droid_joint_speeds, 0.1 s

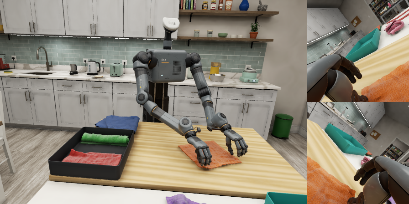R joints 27 12 -38 56 -32 -30 72, 707 -105 821, 37 0 -93, 93 0 37, 39, tips 17 19 124, 26 75 125, 6 75 125, -15 75 121. L joints 28 12 -36 55 -34 -29 73, 715 111 828, 39 1 -92, -92 1 -39, 39, tips 17 -19 124, 26 -75 125, 6 -75 125, -15 -75 121. Torso joints 749. Base. Camera 1382 -716 1388, -87 40 -28, 41 91 3

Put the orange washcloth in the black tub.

[0.11, -0.02, 0.02, -0.14, 0.05, 0.05, -0.02, 0.55, 0.000, 0.000, 0.000, 0.000, 0.000, 0.000, 0.000, 0.000, 0.000, 0.000, 0.000, 0.000, 0.12, -0.02, 0.02, -0.13, 0.07, 0.04, -0.04, 0.57, 0.000, 0.000, 0.000, 0.000, 0.000, 0.000, 0.000, 0.000, 0.000, 0.000, 0.000, 0.000, 0.000, 0.000, 0.000, 0.00]
